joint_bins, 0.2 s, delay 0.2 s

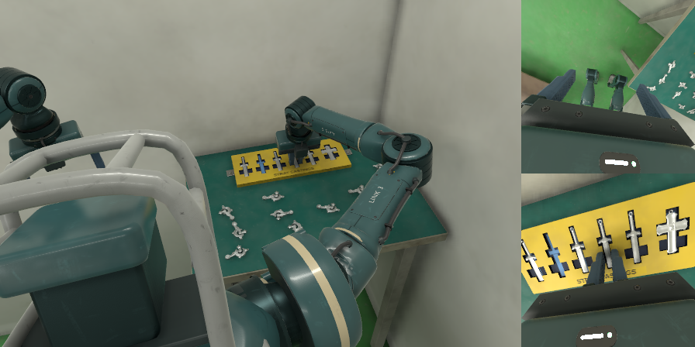R joints 100 68 -110 82 -93 67 32, 531 -476 22, 26 -8 -96, -29 -96 0, 13. L joints 125 18 -101 80 123 -97 61, 457 57 262, 0 0 -100, 0 -100 0, 110. Torso joints 257. Base. Camera -193 -57 773, 67 -28 -69, -45 -89 -7

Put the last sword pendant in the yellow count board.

134 133 130 135 125 138 141 101 128 128 128 128 128 128 128 255 128 128 128 128
